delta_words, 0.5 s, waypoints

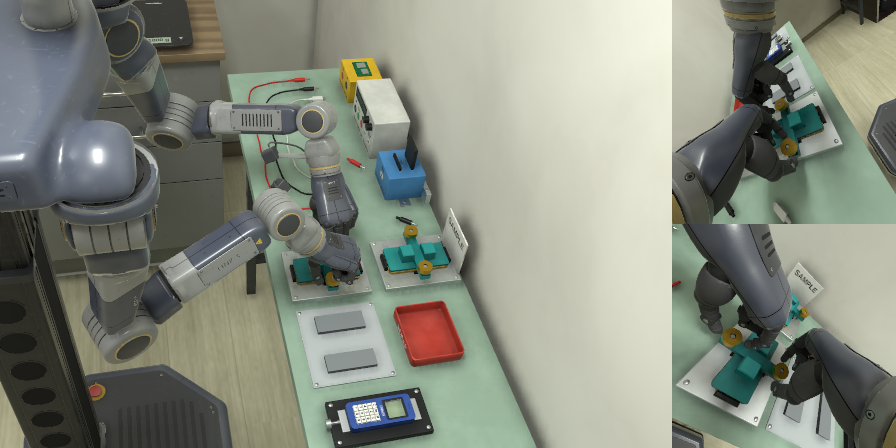R 92 1056 869, 1 100 0, 96 -1 28, 21, tips 15 22 124, 16 72 126, 6 43 73, -10 40 63, -21 39 58. L 73 1056 960, 0 100 -1, -38 0 92, 21, tips 16 -22 124, 15 -71 125, 7 -44 72, -10 -40 63, -22 -39 57. Base. Camera 1957, 7 72 69, 100 -9 0

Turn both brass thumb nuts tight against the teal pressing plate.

R right 1 near 2 ccw 19 close 1t500500500i500500500m500501502r500500503l500500501 L left 1 down 1 ccw 12 open 1t500501500i500500500m500500502r500500503l500500502
